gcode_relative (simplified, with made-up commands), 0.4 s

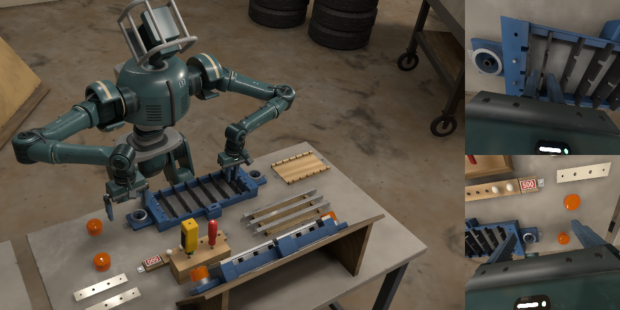R 401 -316 202, 0 1 -100, 0 -100 -1, 110. L 333 155 66, 0 0 -100, -15 -99 0, 20. Base. Camera 1432 -777 1296, -60 51 -61, 60 80 7

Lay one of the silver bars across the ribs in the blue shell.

T2 G91 G1 X28.7 Y14.6 Z19.1 A0.1 B0.2 C-14.5 S32.9
